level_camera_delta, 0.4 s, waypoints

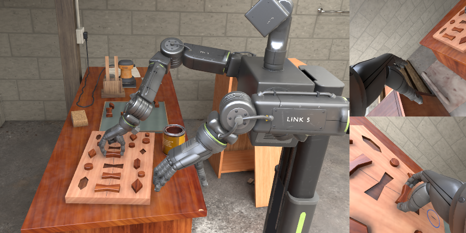R -198 676 1057, 0 100 0, -100 0 0, 48, tips 13 9 105, 20 69 105, 5 69 105, -8 36 47, -18 35 43. L 33 448 594, 0 100 0, 100 0 1, 81, tips 13 10 103, 18 -89 104, 3 -90 105, -11 -90 102, -24 -88 86. Base. Camera 720, 2 44 90, 100 -4 0

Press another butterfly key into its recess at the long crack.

R500503500500500500485t501512499i500494500m500495499r500500500l500499501 L500500500 B500500500
